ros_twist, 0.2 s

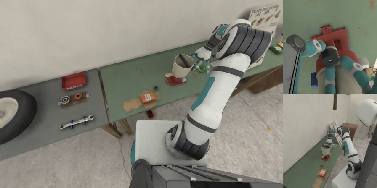R 594 -193 964, -17 29 -94, -62 71 33, 35, tips 0 -25 147, 111 -36 131, 15 21 147, -15 21 147, -108 -35 134. Base. Camera 9 186 1581, 48 1 -88, 2 -100 0

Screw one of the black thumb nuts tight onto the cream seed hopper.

twist: {linear: {x: -0.003, y: 0.006, z: -0.001}, angular: {x: -0.11, y: -0.07, z: 0.00}}
gripper: {position: 0.026}
thumb: {thumb_x: 0.000, thumb_y: 0.010, thumb_z: -0.001}
index: {index_x: 0.000, index_y: 0.000, index_z: 0.000}
middle: {middle_x: -0.002, middle_y: -0.007, middle_z: 0.001}
ring: {ring_x: 0.004, ring_y: -0.005, ring_z: 0.003}
little: {little_x: 0.000, little_y: 0.000, little_z: 0.000}
cmd_vel: {linear: {x: 0.000, y: 0.000}, angular: {z: 0.00}}
